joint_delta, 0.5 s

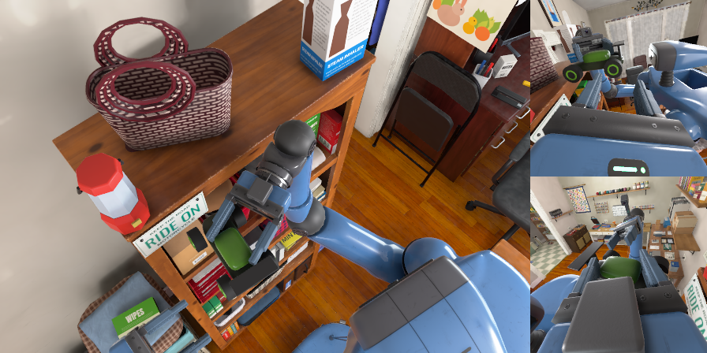R joints -28 111 69 79 -98 -3, 340 171 1942, -29 95 -14, 95 30 4, 73. L joints 52 99 81 147 -90 159, 298 302 1902, -10 -100 -1, -93 9 -36, 57. Torso joints 830. Camera 115 292 2627, 36 -32 -87, -68 -73 -2

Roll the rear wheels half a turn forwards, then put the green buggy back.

R611514617439474599491 L502500498502498498500
